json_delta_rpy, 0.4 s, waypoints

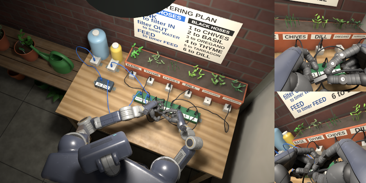R 416 -155 1048, 14 89 -44, 99 -14 3, 0, tips 15 38 124, 23 52 125, 6 55 126, -10 41 60, -21 40 54. L 422 -140 1025, -9 -73 -67, -99 12 0, 26, tips 17 -17 106, 17 -74 107, 6 -43 71, -10 -41 62, -22 -40 56. Base. Camera -81 -150 2372, 40 12 -91, 26 -97 -2

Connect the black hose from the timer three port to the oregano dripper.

{"right": {"position": {"x": 0.5, "y": 0.0, "z": 0.7}, "thumb": {"thumb_x": 0.1, "thumb_y": 6.1, "thumb_z": -2.1}, "index": {"index_x": -0.5, "index_y": -2.0, "index_z": -0.7}, "middle": {"middle_x": -0.2, "middle_y": -3.1, "middle_z": -1.3}, "ring": {"ring_x": -0.5, "ring_y": -0.4, "ring_z": -1.1}, "little": {"little_x": 0.6, "little_y": -0.3, "little_z": 0.2}}, "left": {"position": {"x": 0.4, "y": 2.5, "z": 1.0}, "thumb": {"thumb_x": -0.3, "thumb_y": -0.7, "thumb_z": 0.0}, "index": {"index_x": -0.1, "index_y": -0.3, "index_z": -0.1}, "middle": {"middle_x": 0.0, "middle_y": -1.5, "middle_z": 3.8}, "ring": {"ring_x": -0.1, "ring_y": -0.4, "ring_z": 3.3}, "little": {"little_x": 0.2, "little_y": 0.3, "little_z": 1.8}}, "base": {"forward": -0.2, "left": 0.0, "turn_left": 0.0}}
